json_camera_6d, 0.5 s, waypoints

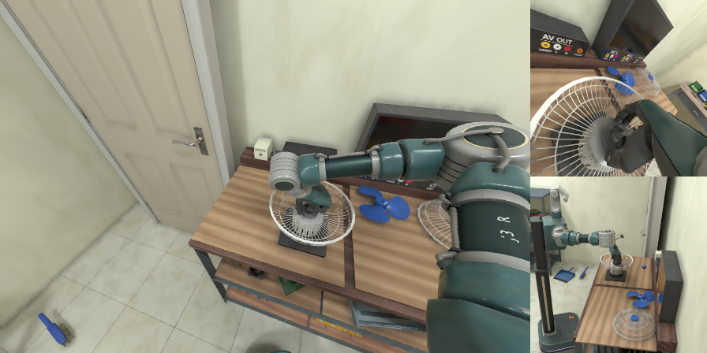R 142 104 565, 1 74 68, 96 -20 20, 48, tips 15 15 124, 24 77 125, 6 78 125, -10 43 56, -22 42 51. Base. Camera 593, 0 -74 -67
{"arm": {"position": [0.142, 0.104, 0.565], "rotation": [-0.284, -0.647, 0.708, 0.959, -0.199, 0.203], "gripper": 0.048, "thumb": [0.015, 0.015, 0.124], "index": [0.024, 0.077, 0.125], "middle": [0.006, 0.078, 0.125], "ring": [-0.010, 0.043, 0.056], "little": [-0.022, 0.042, 0.051]}, "base": [0.000, 0.000, 0.000]}

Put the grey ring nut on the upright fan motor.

{"arm": {"position": [0.144, 0.105, 0.566], "rotation": [-0.320, -0.638, 0.700, 0.947, -0.224, 0.229], "gripper": 0.054, "thumb": [0.015, 0.011, 0.125], "index": [0.024, 0.081, 0.126], "middle": [0.006, 0.080, 0.125], "ring": [-0.010, 0.043, 0.056], "little": [-0.022, 0.042, 0.051]}, "base": [0.000, 0.000, 0.000]}
